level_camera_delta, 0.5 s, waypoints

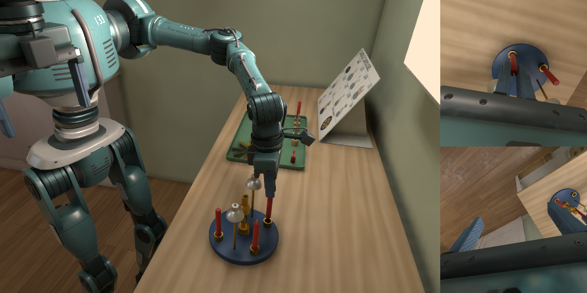R -265 194 415, 0 100 0, 56 0 83, 110. L 114 462 544, 12 99 -3, -27 0 -96, 11. Base. Camera 598, -1 53 85, 100 1 0

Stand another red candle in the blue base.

R500500500 L501509500501500501489 B500500500
